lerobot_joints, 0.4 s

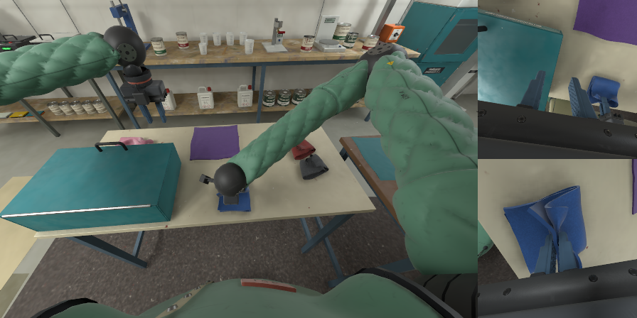R joints 96 23 -119 141 -128 82 38, 469 -7 69, 39 -1 -92, 92 -6 39, 7. L joints 94 56 -85 122 96 -96 67, 639 233 291, 0 0 -100, 0 -100 0, 36. Torso joints 686. Base. Head -5 48. Camera 135 -5 626, 66 -6 -75, -9 -100 0
{"right_j1.pos": 95.8, "right_j2.pos": 23.3, "right_j3.pos": -119.2, "right_j4.pos": 140.6, "right_j5.pos": -128.0, "right_j6.pos": 81.8, "right_j7.pos": 37.9, "right_grip.pos": 6, "left_j1.pos": 94.1, "left_j2.pos": 56.1, "left_j3.pos": -84.6, "left_j4.pos": 122.1, "left_j5.pos": 96.5, "left_j6.pos": -96.1, "left_j7.pos": 66.5, "left_grip.pos": 33, "t1.pos": 686.2, "forward.pos": 0.0, "left.pos": 0.0, "turn_left.pos": 0.0, "pan.pos": -4.9, "tilt.pos": 48.0}

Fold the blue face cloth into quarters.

{"right_j1.pos": 92.7, "right_j2.pos": 19.7, "right_j3.pos": -122.5, "right_j4.pos": 142.4, "right_j5.pos": -137.1, "right_j6.pos": 88.4, "right_j7.pos": 44.4, "right_grip.pos": 5, "left_j1.pos": 94.1, "left_j2.pos": 56.1, "left_j3.pos": -84.6, "left_j4.pos": 122.1, "left_j5.pos": 96.4, "left_j6.pos": -96.1, "left_j7.pos": 66.5, "left_grip.pos": 33, "t1.pos": 686.3, "forward.pos": 0.0, "left.pos": 0.0, "turn_left.pos": 0.0, "pan.pos": -4.9, "tilt.pos": 48.0}
